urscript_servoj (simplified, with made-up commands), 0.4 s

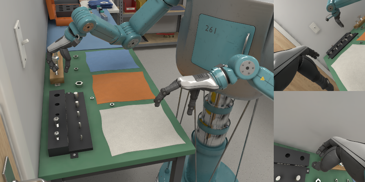R joints 24 32 1 104 0 -104 55, 475 -466 962, 0 0 -100, 48 -88 0, 29, tips 15 25 124, 21 69 126, 4 69 125. L joints 23 27 -47 131 12 -61 24, 407 10 982, 32 -27 -91, -69 59 -42, 96, tips 15 12 123, 21 -106 124, 4 -106 125. Torso joints 364. Base. Camera 971 322 1430, -66 -54 -53, -65 76 4
right: servoj([0.4216, 0.5597, 0.0108, 1.8193, 0.0066, -1.8085, 0.9676])
right: rq_move(179)
right: set_thumb([0.015, 0.025, 0.124])
right: set_index([0.021, 0.069, 0.126])
right: set_middle([0.004, 0.069, 0.125])
left: servoj([0.3936, 0.4659, -0.8182, 2.2826, 0.2173, -1.0624, 0.4124])
left: rq_move(0)
left: set_thumb([0.015, 0.012, 0.123])
left: set_index([0.021, -0.106, 0.124])
left: set_middle([0.004, -0.106, 0.125])
set_torso([0.364])
set_base([0.000, 0.000, 0.0000])

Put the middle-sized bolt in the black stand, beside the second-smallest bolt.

right: servoj([0.2608, 0.6574, 0.2270, 1.8274, 0.1165, -1.7238, 0.8928])
right: rq_move(178)
right: set_thumb([0.015, 0.024, 0.124])
right: set_middle([0.004, 0.068, 0.125])
left: servoj([0.3939, 0.4653, -0.8185, 2.2825, 0.2163, -1.0636, 0.4124])
